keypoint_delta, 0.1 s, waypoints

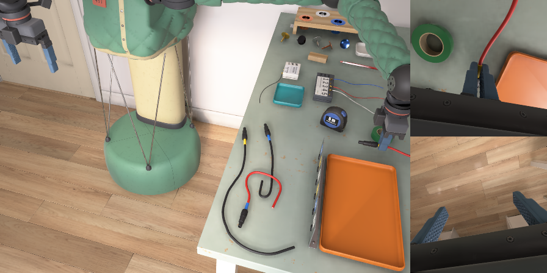R -451 513 830, 0 100 0, 94 0 -35, 110. L 490 718 726, 3 100 0, -24 1 -97, 6. Camera 761, 0 69 73, 100 1 0

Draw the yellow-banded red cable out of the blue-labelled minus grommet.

R500500500 L493529502493499507490500496
